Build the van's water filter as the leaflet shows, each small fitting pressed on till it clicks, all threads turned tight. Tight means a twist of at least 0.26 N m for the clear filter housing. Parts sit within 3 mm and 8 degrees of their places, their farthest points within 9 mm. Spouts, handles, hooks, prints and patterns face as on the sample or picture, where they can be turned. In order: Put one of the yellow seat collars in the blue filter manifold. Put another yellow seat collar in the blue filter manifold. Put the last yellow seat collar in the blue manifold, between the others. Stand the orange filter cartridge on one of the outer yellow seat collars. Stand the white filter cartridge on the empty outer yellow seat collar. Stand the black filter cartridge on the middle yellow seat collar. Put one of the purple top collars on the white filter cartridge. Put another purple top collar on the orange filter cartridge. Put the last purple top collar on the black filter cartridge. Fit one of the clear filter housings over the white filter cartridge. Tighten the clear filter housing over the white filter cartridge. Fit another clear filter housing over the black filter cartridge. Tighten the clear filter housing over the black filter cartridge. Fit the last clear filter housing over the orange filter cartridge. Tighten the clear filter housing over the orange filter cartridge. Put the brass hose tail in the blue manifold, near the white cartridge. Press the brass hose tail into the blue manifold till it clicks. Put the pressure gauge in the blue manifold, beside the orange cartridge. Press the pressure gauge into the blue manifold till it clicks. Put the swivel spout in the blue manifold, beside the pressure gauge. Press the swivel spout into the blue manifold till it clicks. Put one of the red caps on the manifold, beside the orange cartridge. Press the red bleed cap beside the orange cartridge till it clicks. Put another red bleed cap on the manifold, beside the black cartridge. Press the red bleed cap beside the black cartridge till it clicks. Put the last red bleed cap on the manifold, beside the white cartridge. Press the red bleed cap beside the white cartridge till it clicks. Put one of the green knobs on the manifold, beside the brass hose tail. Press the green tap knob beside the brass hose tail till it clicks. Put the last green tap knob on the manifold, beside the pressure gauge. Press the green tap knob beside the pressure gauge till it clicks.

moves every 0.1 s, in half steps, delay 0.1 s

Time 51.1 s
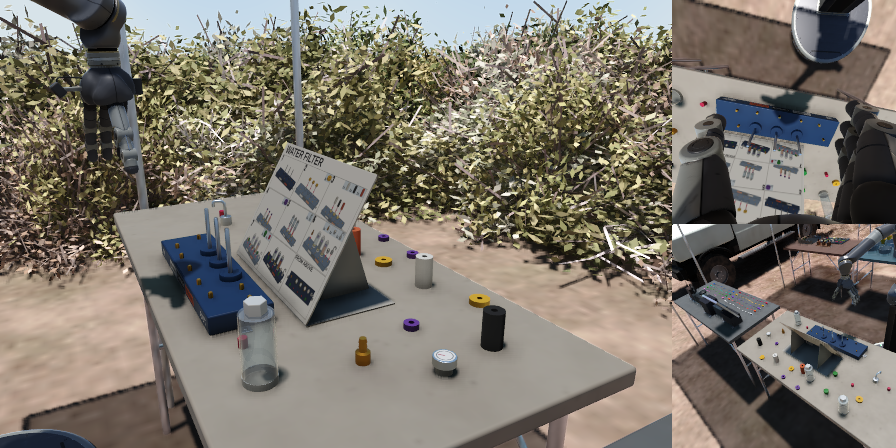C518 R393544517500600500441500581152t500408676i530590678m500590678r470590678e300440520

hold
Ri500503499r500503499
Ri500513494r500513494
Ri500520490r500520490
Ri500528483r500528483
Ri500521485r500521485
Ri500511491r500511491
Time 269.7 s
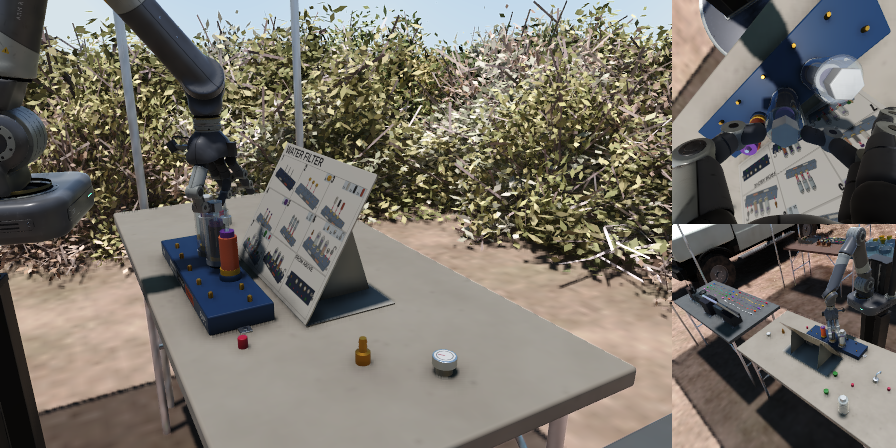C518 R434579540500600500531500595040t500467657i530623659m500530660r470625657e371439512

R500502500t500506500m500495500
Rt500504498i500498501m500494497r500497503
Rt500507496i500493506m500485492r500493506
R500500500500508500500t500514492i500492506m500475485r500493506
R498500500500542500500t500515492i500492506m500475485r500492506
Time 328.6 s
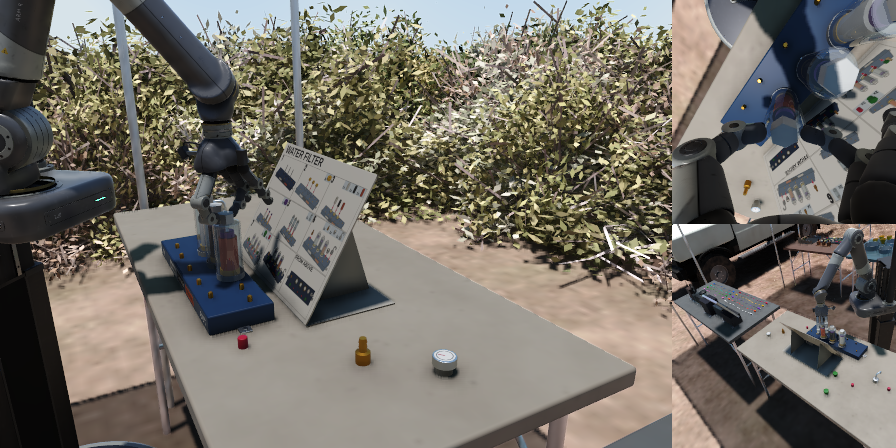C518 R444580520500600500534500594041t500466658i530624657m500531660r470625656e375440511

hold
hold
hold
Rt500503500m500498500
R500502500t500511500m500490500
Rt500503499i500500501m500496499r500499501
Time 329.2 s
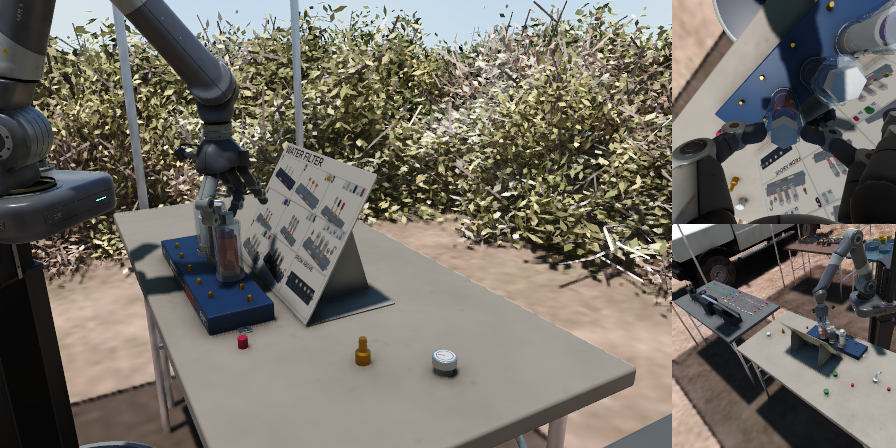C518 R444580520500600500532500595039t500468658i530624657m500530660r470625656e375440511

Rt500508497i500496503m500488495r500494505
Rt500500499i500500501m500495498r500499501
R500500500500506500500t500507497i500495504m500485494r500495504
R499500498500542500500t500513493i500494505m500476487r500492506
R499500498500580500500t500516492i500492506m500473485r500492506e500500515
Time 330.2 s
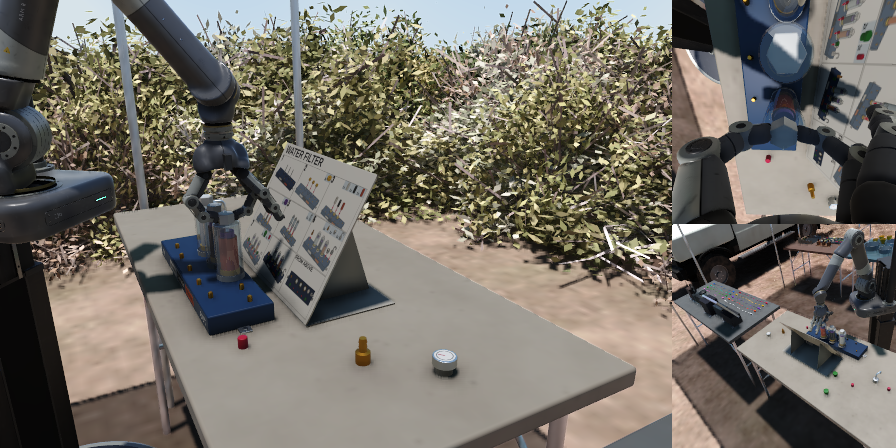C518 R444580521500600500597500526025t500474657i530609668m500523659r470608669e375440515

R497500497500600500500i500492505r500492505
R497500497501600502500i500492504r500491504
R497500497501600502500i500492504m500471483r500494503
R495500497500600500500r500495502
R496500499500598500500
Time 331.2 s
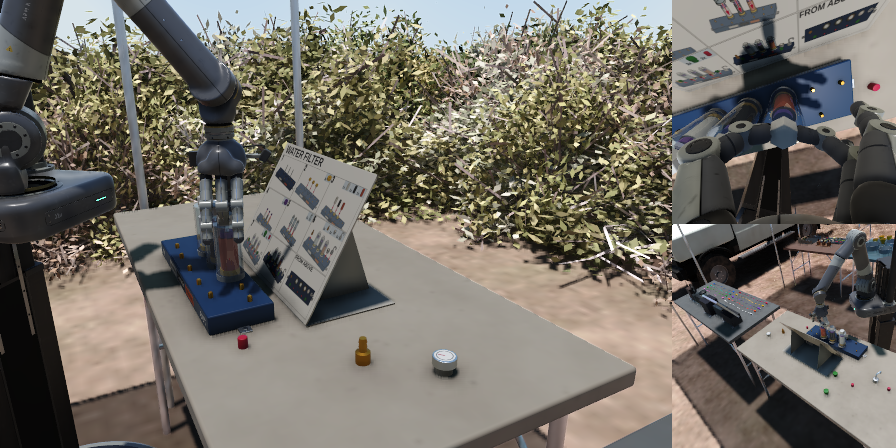C518 R444581520500600500493500400025t500474657i530595676m500523659r470595676e375441522

R494500502500600500500
R494500502500600500500
R497500503500600500500
R497500503500600500500
R497500503500592500500
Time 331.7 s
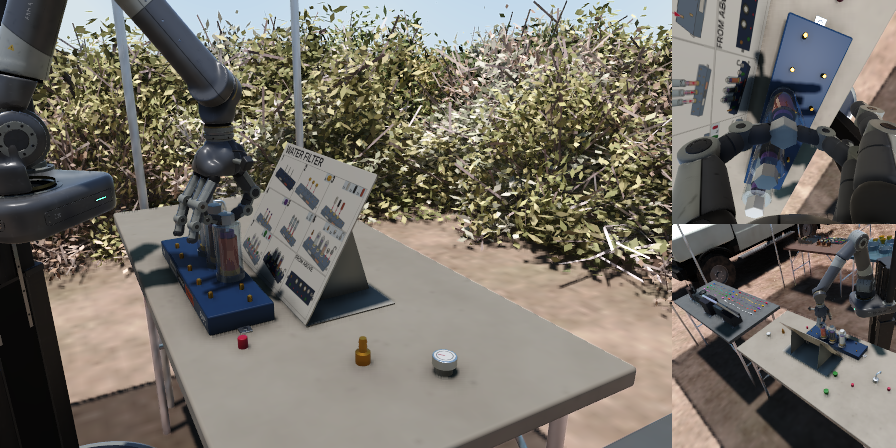C518 R444581520500600500414500449025t500474657i530595676m500523659r470595676e375442527

R497500503500556500500
hold
R497500503500502500500
hold
Rt500513494m500477488
Rt500504498m500492497
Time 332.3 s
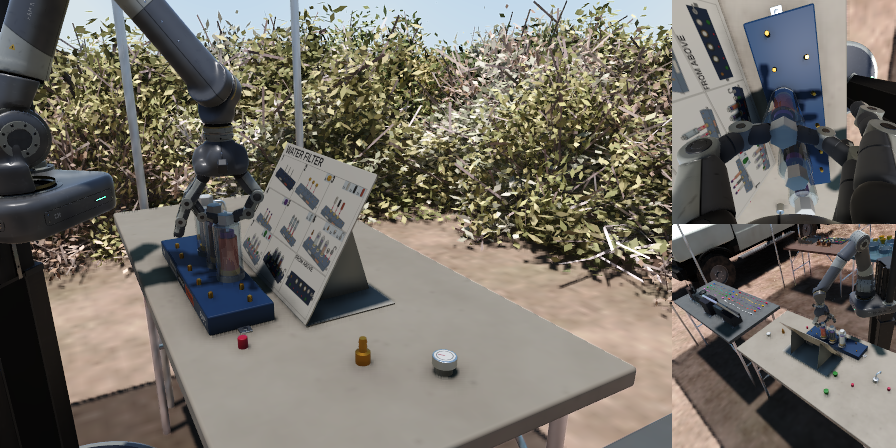C518 R444581520500600500402500481026t500474657i530595676m500523660r470595676e375442528

R499498502t500499500m500500501
Rt500498500m500502500
R499498502t500497500m500503500
Rt500496500m500504499
R498498501500494500500t500494500i500514492m500506500r500514493
R499494498500458500500i500517491r500520489
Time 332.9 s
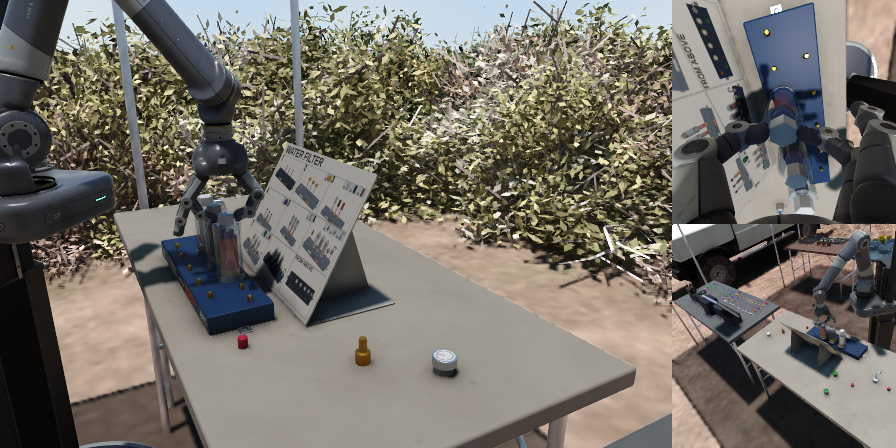C518 R444580520500600500402500479036t500469657i530598675m500528660r470597675e374442528

R499492498500418500500t500498500i500517490r500522486
R500492500500400500500i500515490r500516489
R500494500500398500500i500513490r500511492
R500494500502398499500r500506495
R500494500502398499500i500505496
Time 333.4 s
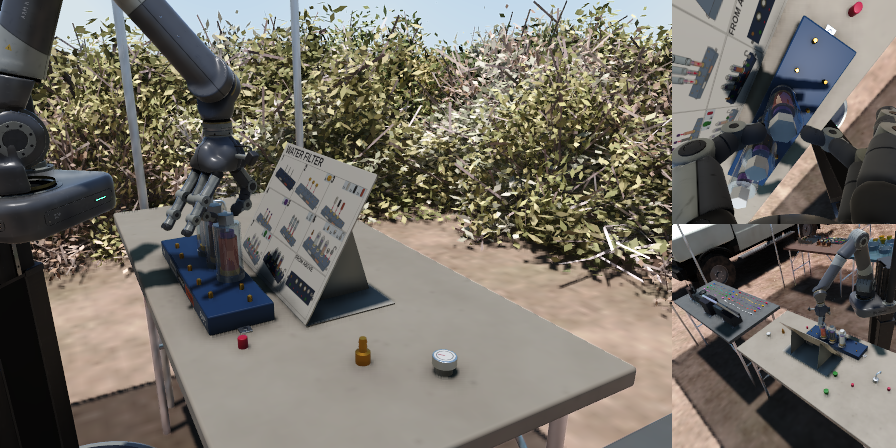C518 R444578520500600500456500410041t500467657i530622659m500531660r470623659e373440523

R500496500500400500500r500502498
R500498500500398500500i500501499
R500500500500398500500
R500500500500400500500
R500502500500400500500i500502498
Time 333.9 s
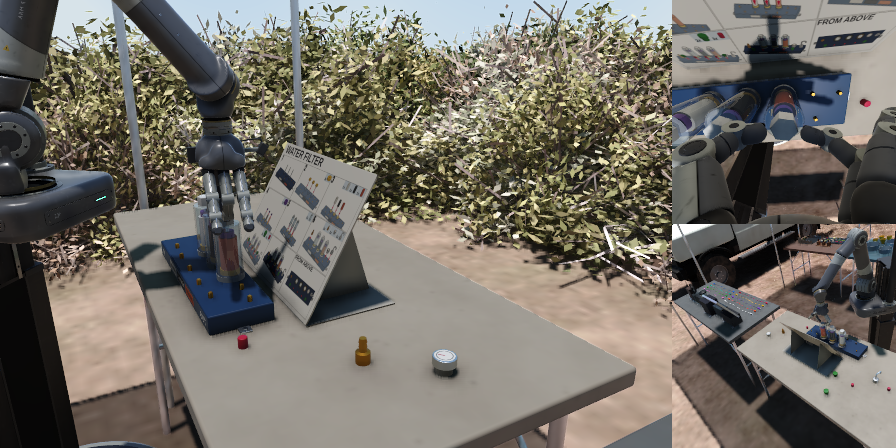C518 R444578520500600500550500413041t500467657i530623659m500531660r470625657e373440519

R500502500500398500500i500503497
R500504500500398500500
R500506500502400501500
R500510500501400502500
R500510500500406500500
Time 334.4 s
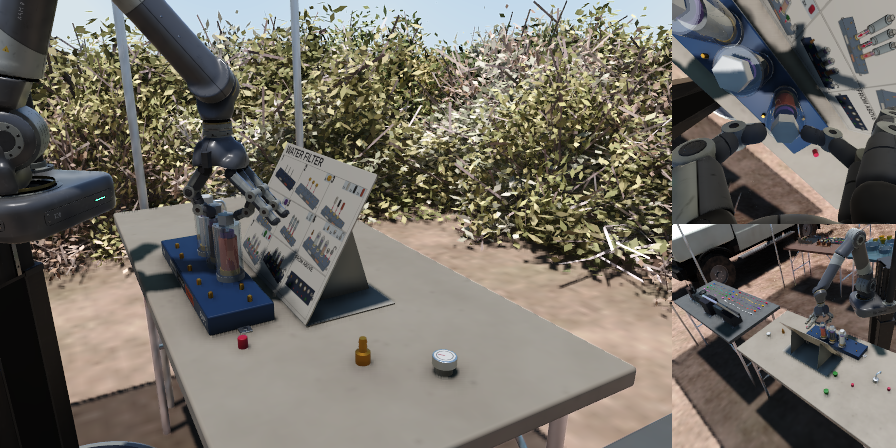C518 R444580520500600500600500493041t500467657i530622659m500531660r470625657e375440516

R500506500500442500500
R499502498500482500500
hold
hold
R500502500t500505500i500502498m500496500
Rt500512500m500488500
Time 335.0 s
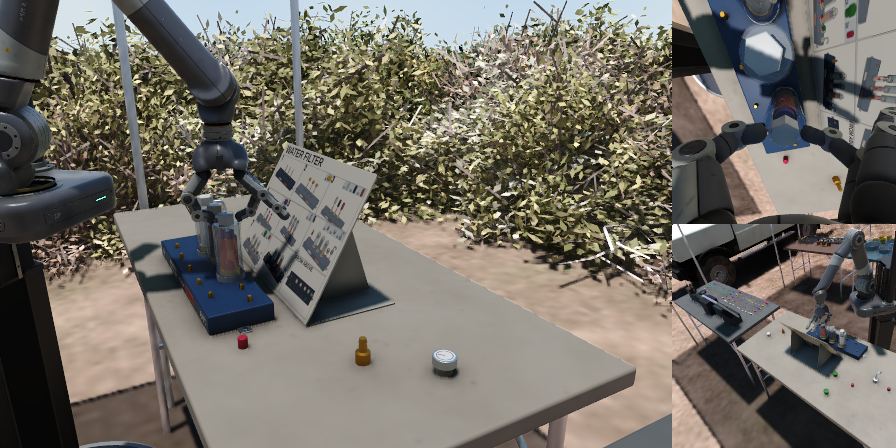C518 R444581520500600500598500519041t500467657i530622659m500531660r470625657e375440515

Rt500505499i500501499m500493497r500498502
Rt500501501i500503497m500499500r500501500
R498500501t500500499i500503497m500493497r500499501
R498500501500506500500t500508496i500499500m500481492r500496503
R498500501500542500500t500515492i500496503m500472484r500492506
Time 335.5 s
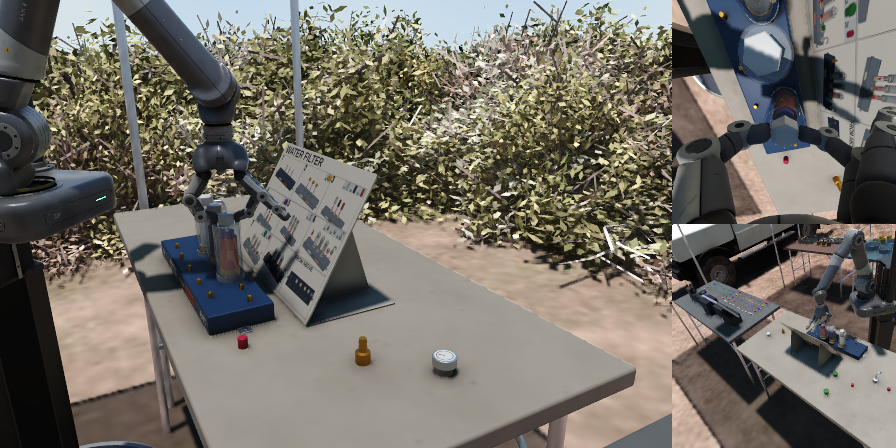C518 R444581520500600500598500519029t500473658i530620661m500525660r470623658e376440516

R498500501500582500500t500516492i500494505m500472484r500492507
R496500499500600500500t500517492i500495504m500471484r500494504e496500518
R496500499500604500500i500496503m500471483r500496503
R496500501500602500500r500496503
R498500501500602500500i500497502m500470483r500494504
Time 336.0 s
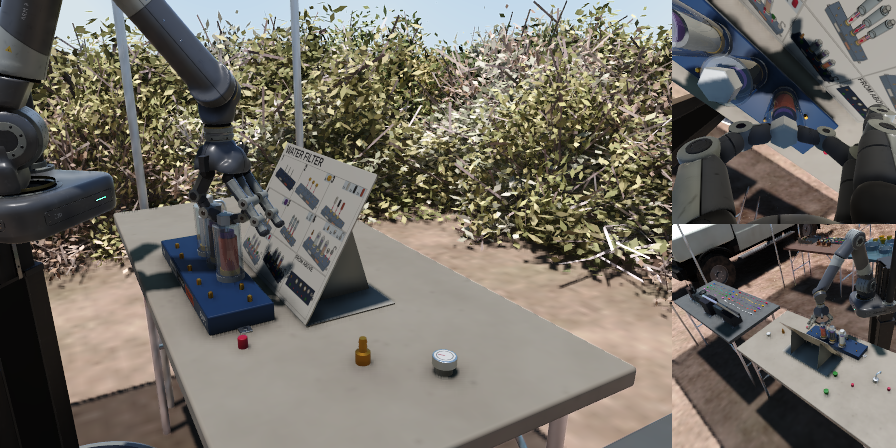C518 R444581520500600500582500442025t500475657i530611668m500523660r470611668e375441519

R498500501500602500500r500498502
R498500501500604500500
R498500501500604500500
R496500501500598500500i500499501
R496500501500572500500
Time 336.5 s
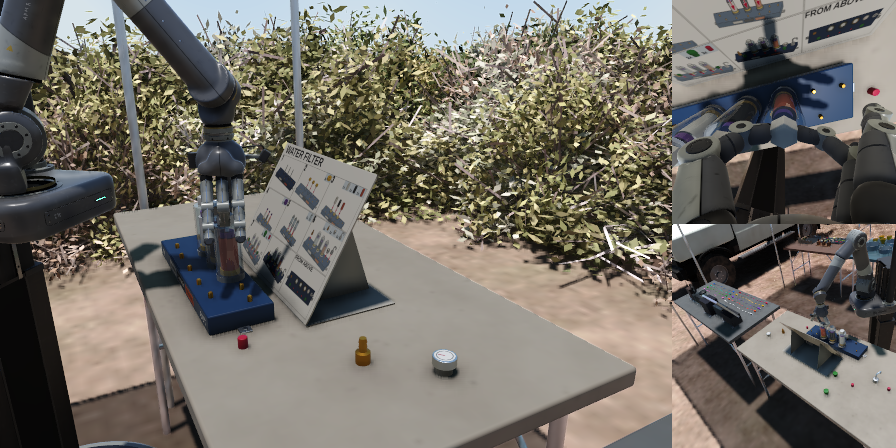C518 R444581520500600500498500400025t500475657i530608670m500523660r470607671e375441523

R498500501500548500500
R498500501500536500500
R498500501500534500500
R498500501500534500500
R498500501500534500500
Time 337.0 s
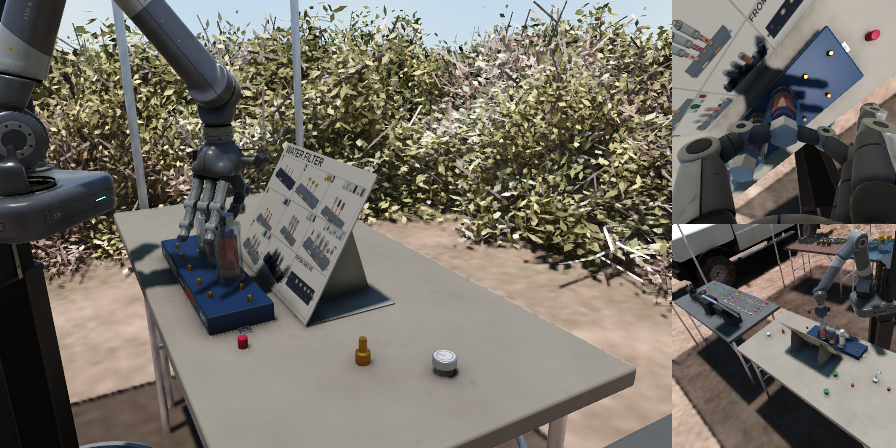C518 R444581520500600500456500410025t500474657i530606672m500523660r470607671e375441525

R498500501500536500500
R498500501500534500500
R498500501500526500500
R500500500500490500500 B500500500
hold
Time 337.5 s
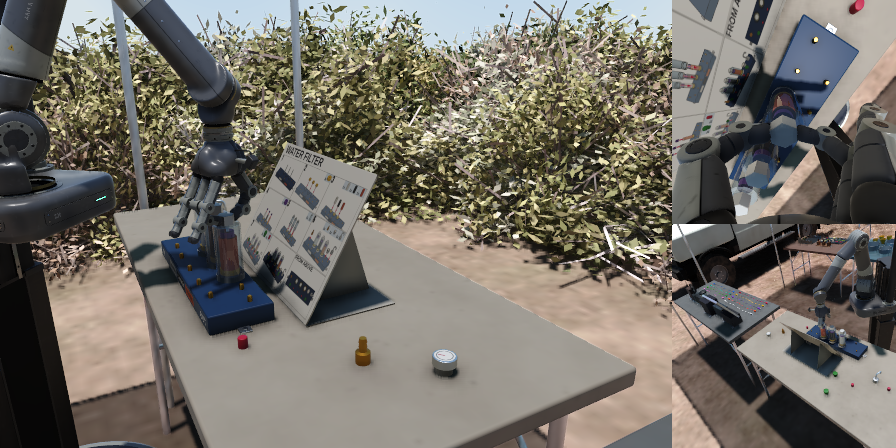C518 R444581520500600500437500422026t500474658i530606672m500524661r470607671e375441525

hold
hold
hold
R500500500500506500500t500516492i500502499m500472483
R500500500500510500500
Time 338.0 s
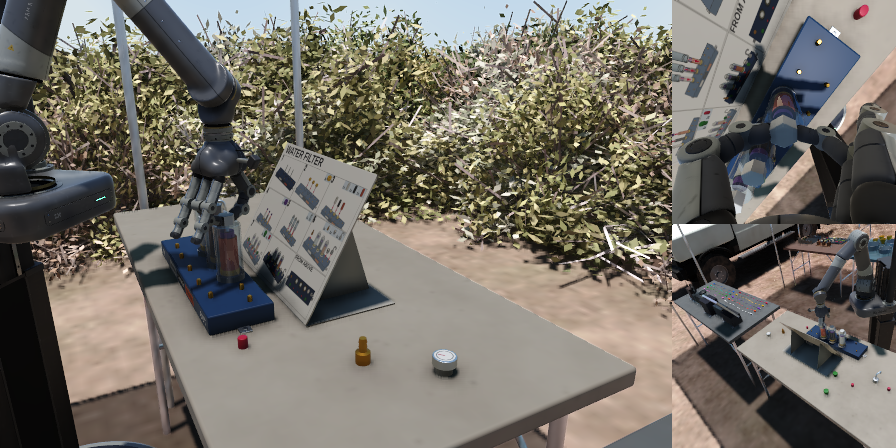C518 R444581520500600500442500419026t500474658i530606672m500523660r470607671e375441525

R500500500500510500500t500515492
R500500500500510500500m500473483
R500500500500510500500
Rm500473484
hold
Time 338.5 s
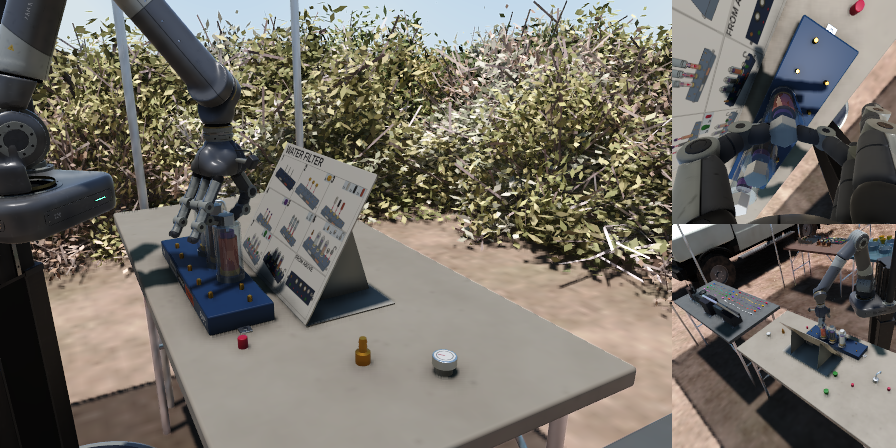C518 R444581520500600499438500422026t500474658i530608671m500523660r470607671e375441526

hold
Rt500508497m500485493r500501500
R500498500t500501500m500499500
Rt500498500m500501500
Rt500497500m500503500r500500501
Rt500496499m500503499r500500501
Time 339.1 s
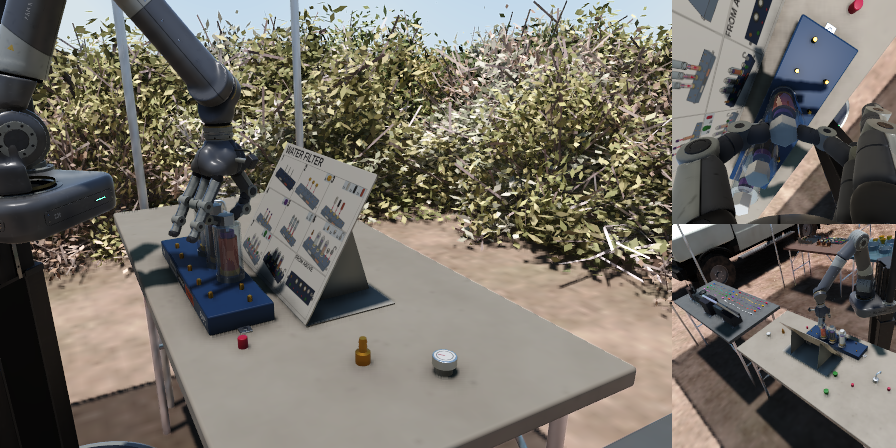C518 R444581520500600499436500423031t500471658i530608671m500526661r470608670e374441526

Rt500493499i500505497m500507499r500504497
Rt500495500i500509494r500511492
Rt500498500m500503500r500512491
R500498500i500506495r500511491
R500488500i500508493
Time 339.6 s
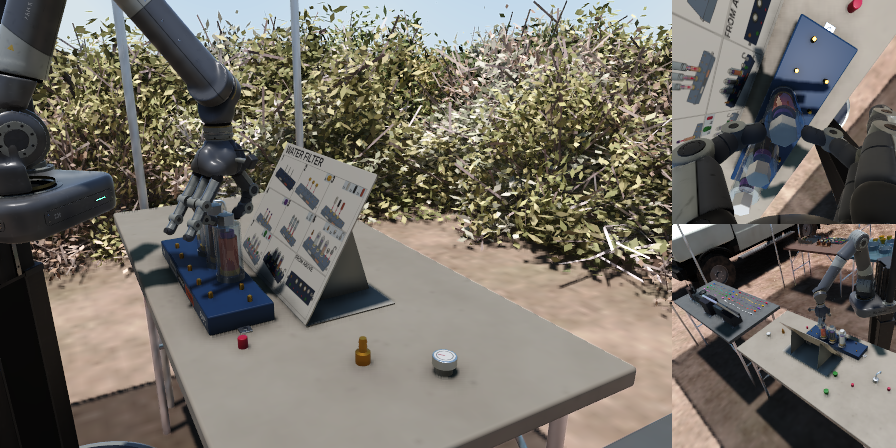C518 R444581520500600499436500423042t500466657i530616665m500531660r470617663e374441526

R501474498i500509493r500508493
R506460492500498500500r500508493
R515454486500496500500r500505496
R528462472501494502500r500503497
R541478460501492502500i500501499
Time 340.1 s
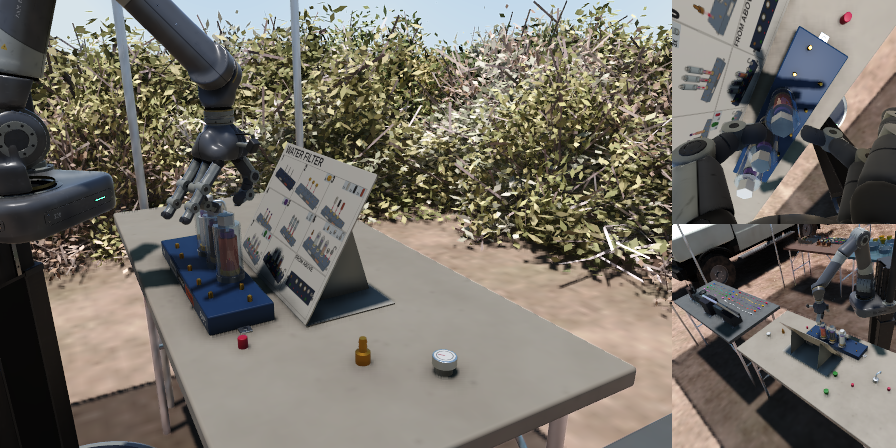C518 R447571517500600500438500422041t500467657i530624658m500531660r470624658e371440522

R554502446498490501500
R562522438498490501500
R565532435500490500500
R565534435500488500500
R563534433498488501500
